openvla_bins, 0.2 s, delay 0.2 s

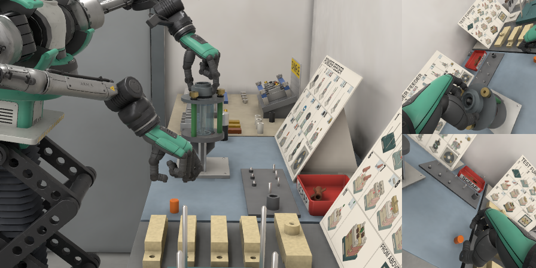R -55 106 1183, -2 96 27, 100 2 -1, 17, tips 17 24 107, 17 69 107, 6 44 74, -10 40 66, -22 39 60. L 3 -119 1421, 1 96 27, -87 -13 48, 33, tips 15 -16 124, 15 -81 125, 6 -45 63, -10 -43 56, -22 -42 51. Base. Camera 475, 1 -97 -26

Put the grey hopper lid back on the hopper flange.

128 128 128 128 128 128 46 128 128 128 128 128 128 128 128 128 128 128 128 128 128 128 128 133 129 128 128 128 46 128 128 128 128 128 128 128 128 128 128 128 128 128 128 128 128 128 128
